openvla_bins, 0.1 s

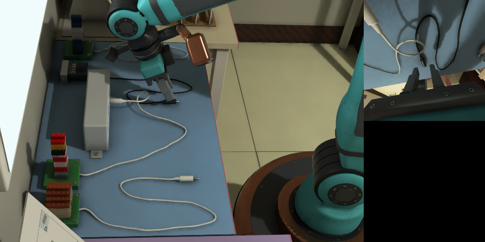R -32 -72 1223, 34 65 68, -10 -69 72, 28. Camera 827, 8 -73 -68

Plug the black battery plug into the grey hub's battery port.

128 131 131 128 127 127 66
